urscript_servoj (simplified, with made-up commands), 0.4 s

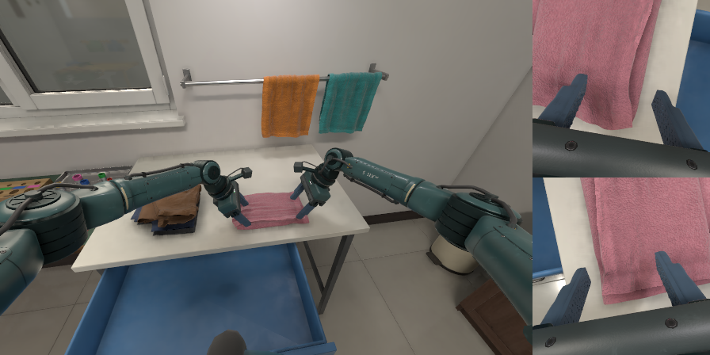R joints 66 35 -72 61 -84 67 -74, 595 -192 842, 10 46 -88, 99 0 12, 71. L joints 79 10 -100 53 107 -52 -56, 593 -20 840, 10 -45 -89, -99 0 -11, 71. Torso joints 395. Base. Camera 115 -13 1337, 79 -12 -60, -15 -99 0
right: servoj([1.1481, 0.6121, -1.2612, 1.0624, -1.4728, 1.1771, -1.2905])
right: rq_move(91)
left: servoj([1.3817, 0.1690, -1.7526, 0.9274, 1.8727, -0.9023, -0.9706])
left: rq_move(91)
set_torso([0.395])
set_base([0.000, 0.000, 0.0000])

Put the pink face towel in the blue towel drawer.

right: servoj([1.1320, 0.6010, -1.2636, 1.0459, -1.4770, 1.1568, -1.3120])
right: rq_move(90)
left: servoj([1.3616, 0.1643, -1.7533, 0.9192, 1.8595, -0.8822, -0.9768])
